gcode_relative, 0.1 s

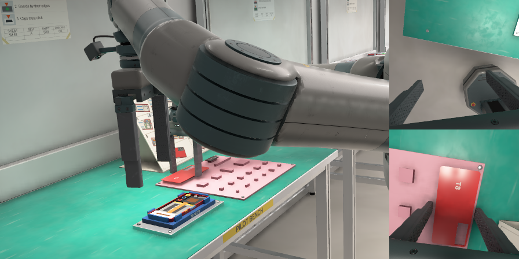R 686 -361 18, 0 0 -100, 94 -33 0, 86. L 529 321 246, 0 0 -100, 0 -100 0, 128. Camera 233 1052 476, 27 -94 -22, -96 -27 -7

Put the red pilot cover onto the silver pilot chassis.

T1 G91 G1 X0.0 Y0.0 Z0.0 A0.0 B0.0 C0.0 S73.0
